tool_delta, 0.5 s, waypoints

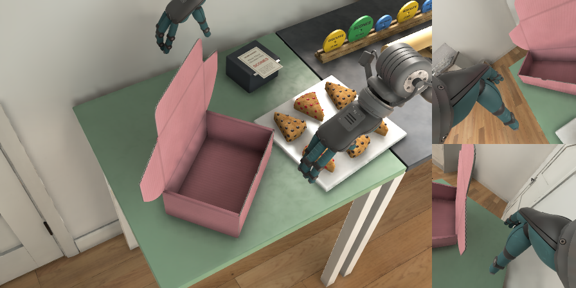R -77 762 927, 0 100 0, -87 0 -49, 96, tips 15 -12 123, 21 106 124, 4 106 125, -13 107 122. L 218 749 556, 0 100 0, 87 0 49, 96, tips 15 12 123, 21 -106 124, 4 -106 125, -13 -107 122. Base. Camera 1009, 0 79 62, 100 1 0

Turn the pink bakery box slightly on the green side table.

R500499500500500500500 L500500501500500500500 B515500501
